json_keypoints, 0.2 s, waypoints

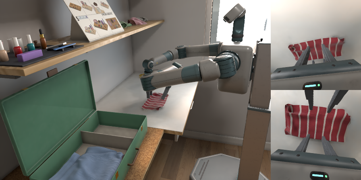R 653 28 51, 0 0 -100, -17 98 0, 53. L 534 6 53, 36 6 -93, -17 99 0, 53. Base. Camera -111 1386 738, 51 -77 -38, -85 -53 -7
{"right": {"points": [653.0, 28.0, 170.9, 659.0, -7.9, 50.9, 646.4, 63.9, 50.9]}, "left": {"points": [490.2, -1.7, 164.1, 527.7, 41.4, 52.6, 540.2, -30.0, 52.7]}, "base": [0.0, 0.0, 0.000]}

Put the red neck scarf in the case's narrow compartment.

{"right": {"points": [653.3, 27.8, 142.6, 659.3, -8.1, 22.6, 646.2, 63.6, 22.6]}, "left": {"points": [490.3, -0.9, 139.0, 528.0, 41.9, 27.4, 540.4, -29.6, 27.7]}}
